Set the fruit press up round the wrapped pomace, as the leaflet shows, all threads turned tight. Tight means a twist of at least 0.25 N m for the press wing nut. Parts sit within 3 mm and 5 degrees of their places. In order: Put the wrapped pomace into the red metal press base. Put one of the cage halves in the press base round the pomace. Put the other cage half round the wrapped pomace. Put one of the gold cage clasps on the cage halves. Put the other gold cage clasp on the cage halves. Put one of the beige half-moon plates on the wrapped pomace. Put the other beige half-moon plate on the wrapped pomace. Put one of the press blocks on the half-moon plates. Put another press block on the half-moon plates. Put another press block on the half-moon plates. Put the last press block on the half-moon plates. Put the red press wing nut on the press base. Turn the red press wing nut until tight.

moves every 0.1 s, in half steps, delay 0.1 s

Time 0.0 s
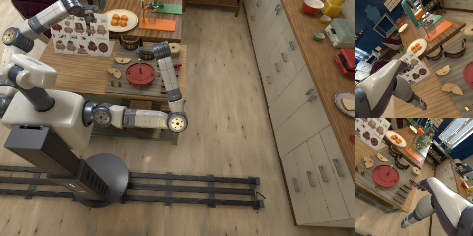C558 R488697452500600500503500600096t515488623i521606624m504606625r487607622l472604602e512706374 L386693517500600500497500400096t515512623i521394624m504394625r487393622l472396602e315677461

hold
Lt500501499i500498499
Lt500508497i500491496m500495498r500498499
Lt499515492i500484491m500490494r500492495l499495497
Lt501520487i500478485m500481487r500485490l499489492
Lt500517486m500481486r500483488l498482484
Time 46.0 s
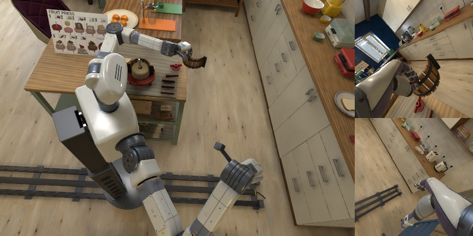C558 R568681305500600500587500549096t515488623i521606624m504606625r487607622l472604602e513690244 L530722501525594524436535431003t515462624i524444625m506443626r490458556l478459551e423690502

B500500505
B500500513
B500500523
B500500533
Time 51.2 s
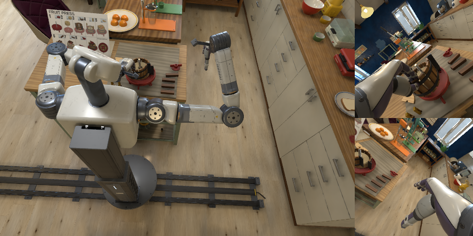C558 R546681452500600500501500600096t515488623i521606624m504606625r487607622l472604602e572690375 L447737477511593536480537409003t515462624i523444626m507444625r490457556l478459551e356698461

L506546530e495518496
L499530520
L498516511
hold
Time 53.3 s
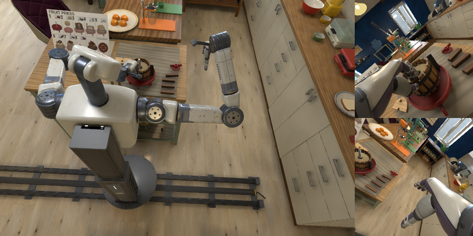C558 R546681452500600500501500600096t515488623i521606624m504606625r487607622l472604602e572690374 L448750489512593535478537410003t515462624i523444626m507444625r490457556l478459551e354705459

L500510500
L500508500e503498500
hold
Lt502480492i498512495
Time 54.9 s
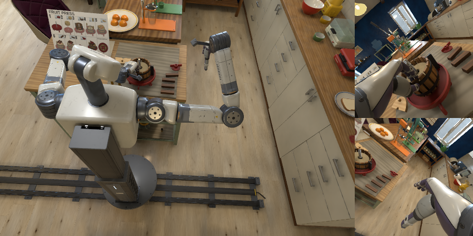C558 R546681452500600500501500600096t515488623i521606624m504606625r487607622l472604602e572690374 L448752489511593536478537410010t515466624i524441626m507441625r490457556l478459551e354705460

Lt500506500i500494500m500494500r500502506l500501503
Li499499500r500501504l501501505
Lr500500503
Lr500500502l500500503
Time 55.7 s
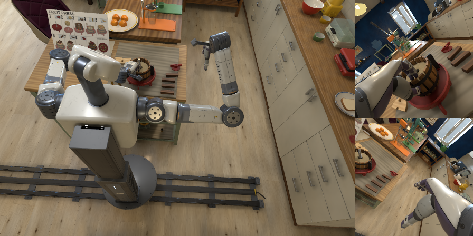C558 R546681452500600500501500600096t515488623i521606624m504606625r487607622l472604602e572690374 L448752489511593536478537410025t515473624i524433625m507433625r490460564l478460558e354705460

L500474500r500500502
L494460499l500501501
L486444500e484464502
L474438498e470456499
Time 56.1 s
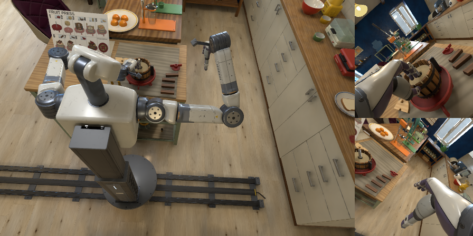C558 R546681452500600500501500600096t515488623i521606624m504606625r487607622l472604602e572690374 L447744489511593536478537410025t515473624i524433625m507433625r490460566l478461560e353701460

L463442499
L460456499
L466474500
L477488499
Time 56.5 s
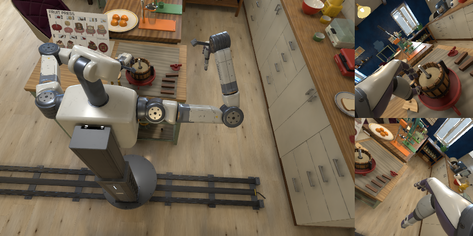C558 R546681452500600500501500600096t515488623i521606624m504606625r487607622l472604602e572690374 L439735488511593536478537410025t515473624i524433625m507433625r490460566l478461560e345695458

hold
L497500500
hold
hold
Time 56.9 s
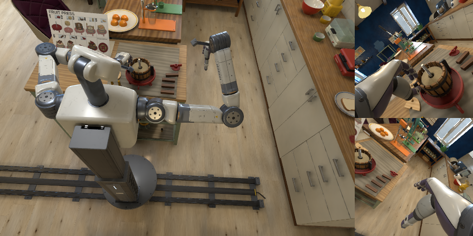C558 R546681452500600500501500600096t515488623i521606624m504606625r487607622l472604602e572690374 L438735488511593536478537410025t515473624i524433625m507433625r490460566l478461560e344695458

hold
Lt500504501i500494501m499504498
Lt499516503i497482503m498516486
Lt500529501i497469501m499523468
Lt500533498i494469498m500517461
Lt501525496i494479495m501507465
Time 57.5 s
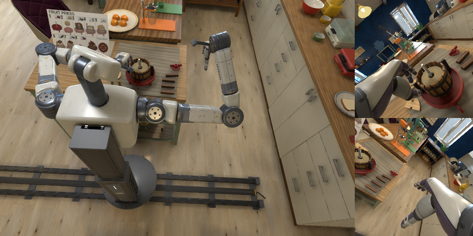C558 R546681452500600500501500600096t515488623i521606624m504606625r487607622l472604602e572690375 L438735488511593536478537410047t515493626i521409628m505453602r490460566l478461560e344695458

Lt500514497i495490497m501501481
Lm500501491
hold
Lm500500498
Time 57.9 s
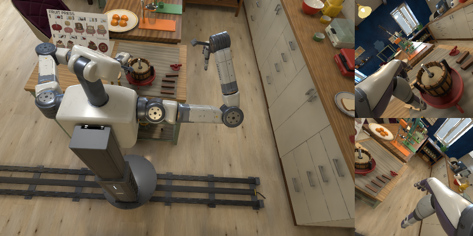C558 R546681452500600500501500600096t515488623i521606624m504606625r487607622l472604602e572690375 L438735488511593536478537410072t515512623i516394624m506457576r490460566l478461560e344695458

L498500501t500489502i499505502
L489506505496498501500t500483502i499511502
L476514507491496501500t500485501i499511501
L458534510483492504500t500490500i500510500
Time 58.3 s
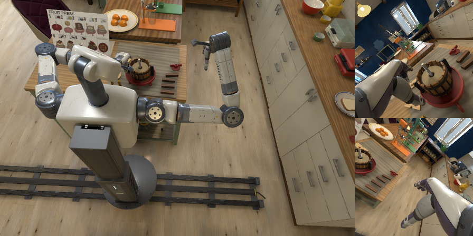C558 R546681452500600500501500600096t515488623i521606624m504606625r487607622l472604602e572690375 L437735489510593534479536409055t515500625i515403626m506456574r490460566l478461560e343695457

L441556510477488506500t500491500e459512483
L431582507471486508500t500488500i500508499e459518480
L431600499469484507500t500488500i500510500e461528479
L441606495469484507500t500490500i500511500
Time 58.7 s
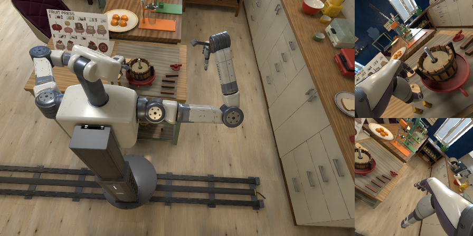C558 R546681452500600500501500600096t515488623i521606624m504606625r487607622l472604602e572690374 L425748489505598519485520403038t515487625i515413625m506456574r490460566l478461560e337697454

L454594493472486505500t500492500i500512500
L469570495479490505500t500492500i500512500
L482544495487494502500t500500499i500503499
L493520497t501491498i501510498m500500498r500500499l501500499
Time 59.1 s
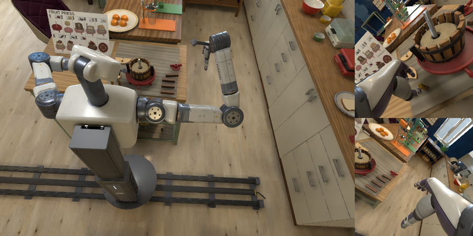C558 R546681452500600500501500600096t515488623i521606624m504606625r487607622l472604602e572690374 L416766487501600501494501400020t515477625i515428625m506456574r490460566l478461560e332705451

Lt500497499i500504499m500500501r500500501l501500500
Lt501489498i501512498m500500498r500500498l500499498
Lt500501501i500500501m500500501r500500501l500500501
Lt500496500i500503500r500500499l500500499
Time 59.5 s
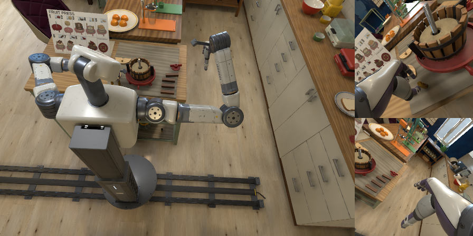C558 R546681452500600500501500600096t515488623i521606624m504606625r487607622l472604602e572690374 L416767487501600500494500400009t516470623i516436624m506457573r490460565l479461559e332706450

Lt499504501i499495501r500500501l500500501
L500500500i499498501
L500502500
L500506500500498500500
L500512500
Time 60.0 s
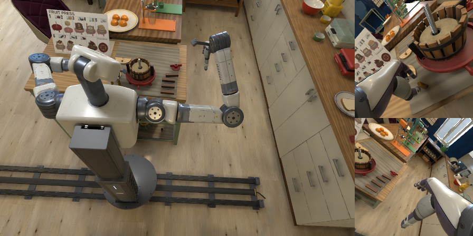C558 R546681452500600500501500600096t515488623i521606624m504606625r487607622l472604602e572690374 L416767487501600500494501400014t515473624i515432626m506457574r490460566l478461559e332706450

L500520500
L500526500e506506501
L500528500
L501522502t500495501i500506500
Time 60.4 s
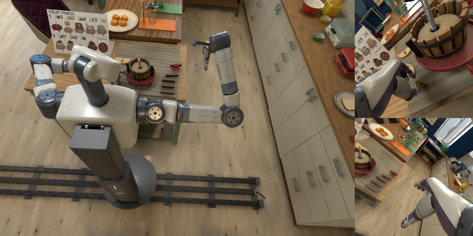C558 R546681452500600500501500600096t515488623i521606624m504606625r487607622l472604602e572690374 L416770487501600500495500400015t515474624i515432626m506457574r490460566l478461559e333707450

L500516500
L500508500t500495500i500507500
Lt500494500i501507500
Lt500494500i501507500
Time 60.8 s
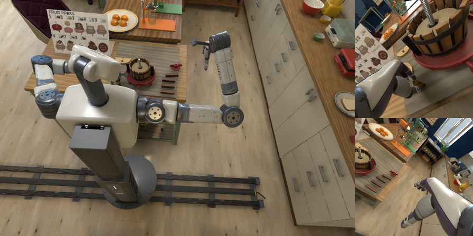C558 R546681452500600500501500600096t515488623i521606624m504606625r487607622l472604602e572690374 L416774487501600500495500400007t515469625i515438626m506457574r490460566l478461559e333709450

Lt500495500i501507500
Lt501497498i501505498
Lt501493497i502509496m500500498r500500498l501500498
Lt501492497i501508496m500500497r500500497
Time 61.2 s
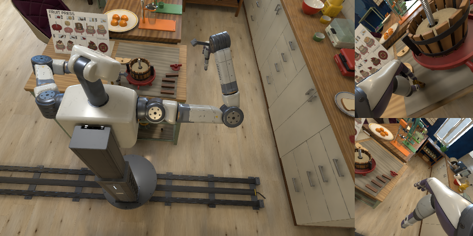C558 R546681452500600500501500600096t515488623i521606624m504606625r487607622l472604602e572690374 L416774487501600500495500400003t515467625i516442626m506457574r490460566l478461559e333709450

Lt501490497i501509497l501500497
L500494500i501508498m500500497r500500497
L500488500m500500497r500500497l500500498
L500476500m500500497l500500498
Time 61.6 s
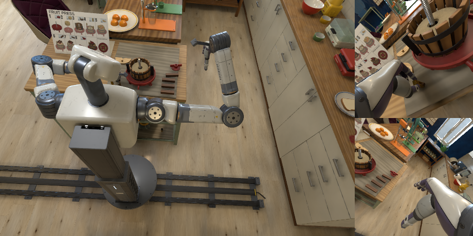C558 R546681452500600500501500600096t515488623i521606624m504606625r487607622l472604602e572690374 L416773487501600500495500400003t515467624i516442626m506456570r490460562l479461556e333708450

L500464500t500491498i501509497m500500497r500500497l500500498
L501446502
L503430505m500500497r500499498l500499498
L507412510e505448511
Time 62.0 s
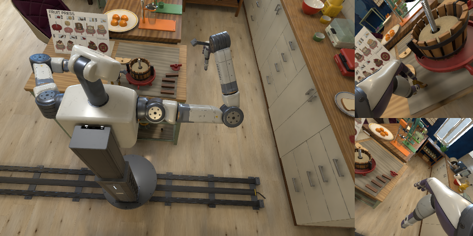C558 R546681452500600500501500600096t515488623i521606624m504606625r487607622l472604602e572690374 L416765487501600501495501400003t515467625i516442626m506456567r490460559l479461554e332704451

L512400516
L522394528t501491498m500499499r500499499l500499499
L532398539498500501500
L547412553
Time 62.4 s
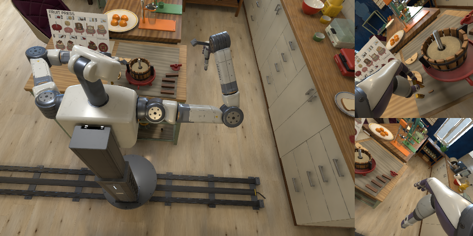C558 R546681452500600500501500600096t515488623i521606624m504606625r487607622l472604602e572690375 L418748491501600501495501400003t515467625i516442626m506456565r490459558l478459553e334695453

L554432562e566460527
L554462560500498500500
L546486551
L530502533
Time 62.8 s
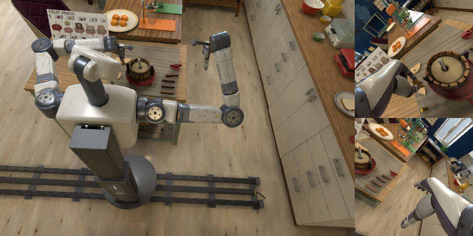C558 R546681452500600500501500600096t515488623i521606624m504606625r487607622l472604602e572690374 L429734503500600500496500400003t515467625i516442626m506455565r490458558l478459552e347688459

L514506517
L503504505
hold
hold
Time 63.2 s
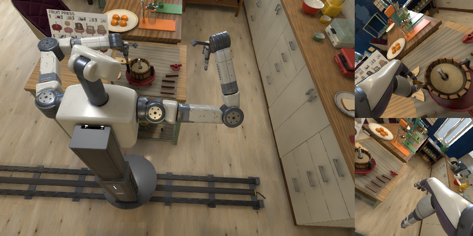C558 R546681452500600500501500600096t515488623i521606624m504606625r487607622l472604602e572690374 L432735506500600500496500400003t515467625i516442626m506455565r490458558l478459552e350688460

hold
hold
L500502500
L501502502498498501500t502491497r499499499
L501504502
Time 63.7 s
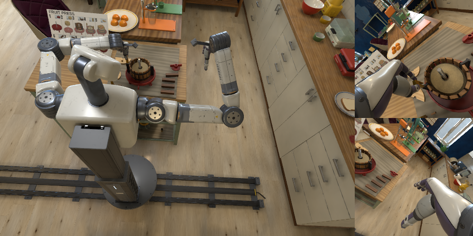C558 R546681452500600500501500600096t515488623i521606624m504606625r487607622l472604602e572690374 L432735507500600500496500400003t515467625i516442626m506455565r490458558l478459552e350689460

L501506502497496500500
L501510502
L500512503
L498516501500498500500
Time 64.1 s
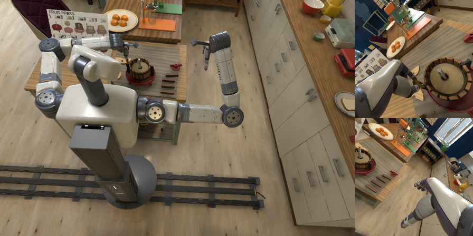C558 R546681452500600500501500600096t515488623i521606624m504606625r487607622l472604602e572690374 L432737507500600498498498400003t515467624i516442626m506455565r490458557l478459552e351690460

L500520500
L502526499
L502528499
L500530500
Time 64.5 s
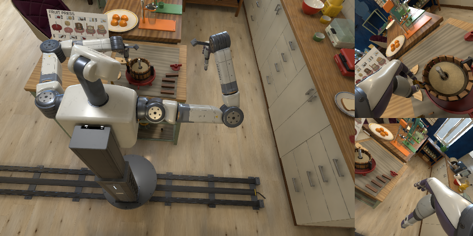C558 R546681452500600500501500600096t515488623i521606624m504606625r487607622l472604602e572690374 L432741507500600498499498400003t515467624i516442626m506455565r490458557l478459552e351692460

L500526500
L498522501
L500516500e500500500
L500510500
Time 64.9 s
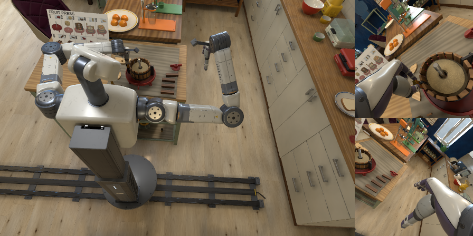C558 R546681452500600500501500600096t515488623i521606624m504606625r487607622l472604602e572690374 L432746507500600498499498400003t515467624i516442626m506455565r490458557l478459552e351695460

L500504500
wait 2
L500502500t501495499i501504499
Lt499500500i500500501
Lt500502500i500498500
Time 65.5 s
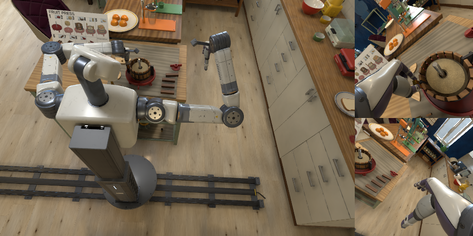C558 R546681452500600500501500600096t515488623i521606624m504606625r487607622l472604602e572690374 L432746507500600499499499400004t515467625i516442626m506455565r490458557l478459552e351694460

Lt500504500i499496500
Lt500509500i499491499m500500502r500500502l500500502
Lt500507500i499491499m500502504l500501504
Lt500504500i500494500m500501503r500502506
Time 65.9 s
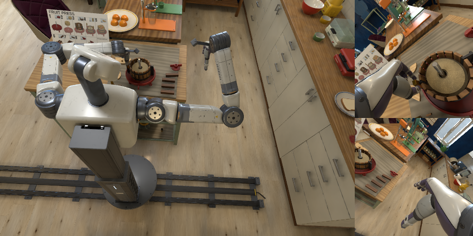C558 R546681452500600500501500600096t515488623i521606624m504606625r487607622l472604602e572690374 L432747507500600498499498400013t515473625i515435626m506455566r490458558l478459553e351694460

Li500498500m500502505l501502505
Lt500499500r500500503
L500498500i500501500m500501504r500500502
L500494500r500500502
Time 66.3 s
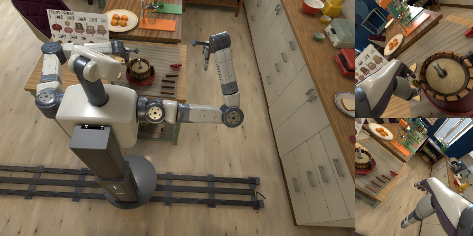C558 R546681452500600500501500600096t515488623i521606624m504606625r487607622l472604602e572690374 L432747507500600498499498400015t515475625i515431626m507458571r490459563l478461558e351694460

L497484500m500499502l500500501
L494476499r500500502
L481476494
L461484486500502500500m500499501
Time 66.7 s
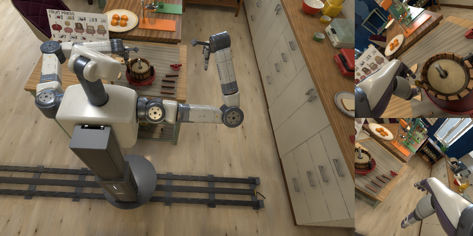C558 R546681452500600500501500600096t515488623i521606624m504606625r487607622l472604602e572690374 L431743507500600499499499400015t515474625i515432626m507457573r490459566l478461560e349693459

L437506473
L418532460500502500500
L413558449501504502500e412524459
L418574445e420530456
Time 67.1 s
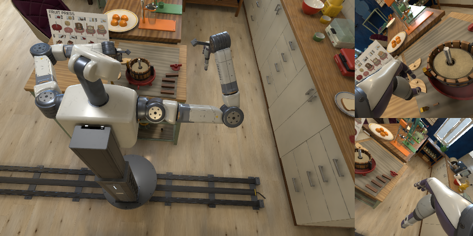C558 R546681452500600500501500600096t515488623i521606624m504606625r487607622l472604602e572690374 L418746501500600499498499400015t515474625i515432626m507456574r490459566l478461560e339694455

L433580447500504500500e430532456
L447582452500504500500
L462568463
L476550476
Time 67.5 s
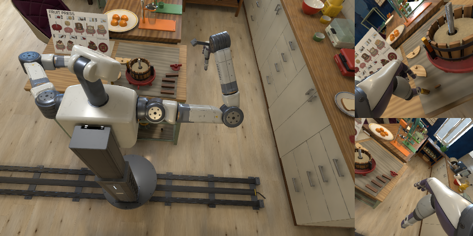C558 R546681452500600500501500600096t515488623i521606624m504606625r487607622l472604602e572690374 L405763489500600500494500400015t515474625i515432626m507456574r490459566l478461560e323702445

L486528488
hold
hold
L500500500
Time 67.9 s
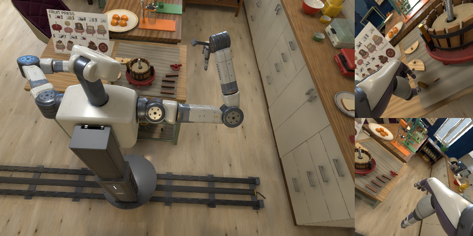C558 R546681452500600500501500600096t515488623i521606624m504606625r487607622l472604602e572690374 L403767488500600500495500400015t515474625i515432626m507456574r490459566l478461560e322704444

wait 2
L500502500
L500506500
L500516500
L500524500
L502528499
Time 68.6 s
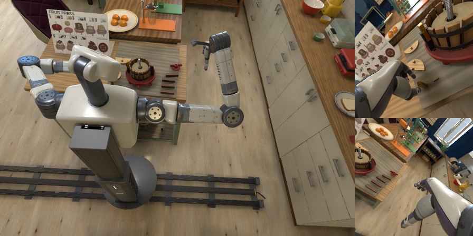C558 R546681452500600500501500600096t515488623i521606624m504606625r487607622l472604602e572690374 L403768488500600500495500400015t515474625i515432626m507456574r490459566l478461560e322705444

L500526500502500499500t500494500i500506500
L500520500
L500512500t500494500i500507500
Lt500495500i501507500
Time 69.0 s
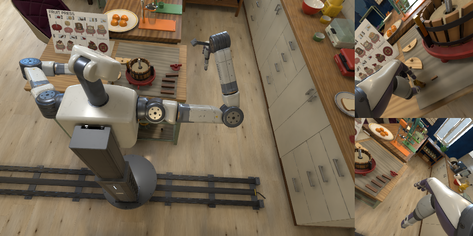C558 R546681452500600500501500600096t515488623i521606624m504606625r487607622l472604602e572690374 L403773488500600500495500400008t515470625i515437626m507456574r490459566l478461560e322708443

Lt500495500i501507500
Lt500495500i501507500
Lt500496498i500505498
Lt500492497i501509496m500500497r500500497l501500498
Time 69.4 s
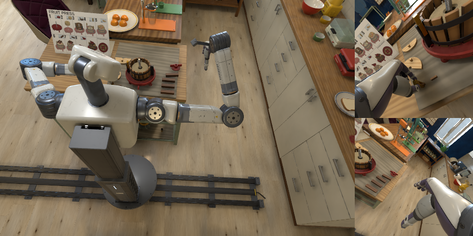C558 R546681452500600500501500600096t515488623i521606624m504606625r487607622l472604602e572690374 L404773488500600501495501400003t515467625i516441627m507456574r490459566l478461560e322708443

Lt501492497
Lt501489497i502510497m500500497r500500497l501499497
L500498500t501490498m500500497r500500497l501499497
L500492500m500500497
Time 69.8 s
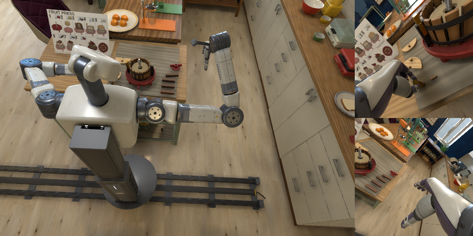C558 R546681452500600500501500600096t515488623i521606624m504606625r487607622l472604602e572690374 L403774488500600500495500400003t515467624i516442626m507456571r490459563l479461557e322708443

L500482500m500500497r500500497l500500498e500486503
L500468500i501510497m500500497r500500497l500500498e498478504
L503454500e499472506
L509438499m500500497r500499498l500499498
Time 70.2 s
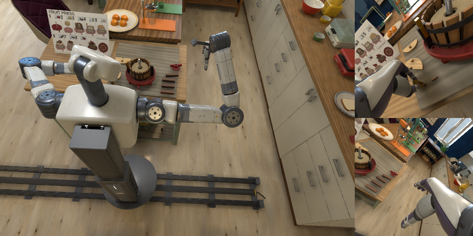C558 R546681452500600500501500600096t515488623i521606624m504606625r487607622l472604602e572690375 L403769488500600500495500400003t515467625i516442626m507456567r490459559l479460554e322704444

L520420498
L534406496
L552402498e541450534
L569402501
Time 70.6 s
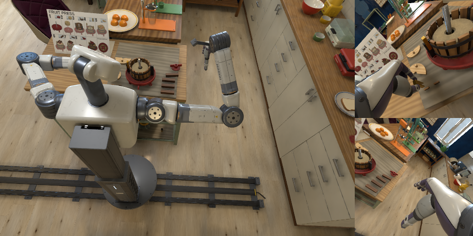C558 R546681452500600500501500600096t515488623i521606624m504606625r487607622l472604602e572690375 L408753487500600501495501400003t515467625i516442626m507456565r490459558l478459553e326697448

L588412507
L601424512
L610442518e608468546
L618456522e621472540
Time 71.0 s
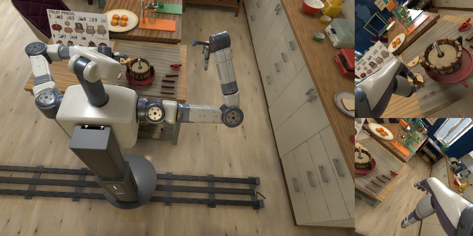C558 R546681452500600500501500600096t515488623i521606624m504606625r487607622l472604602e572690375 L423738489500600500495500400003t515467625i516442626m507456565r490459558l478459553e338691455

L620474525e622478531
L621486530
L621492537
L618504539
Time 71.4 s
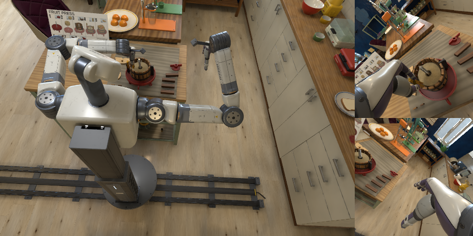C558 R546681452500600500501500600096t515488623i521606624m504606625r487607622l472604602e572690375 L450731495500600500495500400003t515467625i516442626m507456565r490459558l478459553e368686463

L605510541
L584514536e593504493
L558514527502498499500
L531510517
